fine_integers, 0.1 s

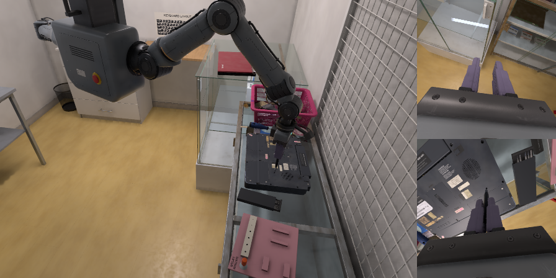R 139 -745 1107, 0 0 -100, -100 -7 0, 9. L 477 259 1164, 43 -61 -67, -82 -57 0, 26. Base. Camera -663 -917 1758, 68 42 -60, 53 -84 2
13922,-74547,110691,22911,-21450,-49,872,47727,25880,116399,22775,-11883,10174,2641,0,0,0

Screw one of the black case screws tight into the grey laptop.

19075,-74253,110691,24546,-19622,-9,32,47745,25865,116407,22768,-11885,10180,2641,-7,1,1
